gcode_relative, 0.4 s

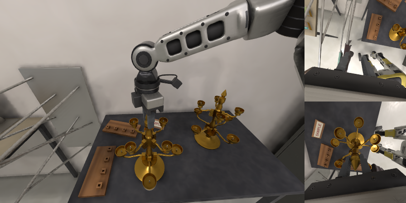R 403 -126 289, 0 -1 -100, -100 -4 0, 27. L 336 297 369, 19 -7 -98, -34 -94 0, 38. Base. Head -21 33. Camera 124 -32 558, 78 -30 -54, -36 -93 0

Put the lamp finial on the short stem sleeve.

T1 G91 G1 X0.5 Y-0.2 Z-1.0 A0.0 B0.3 C-0.5 S39.2
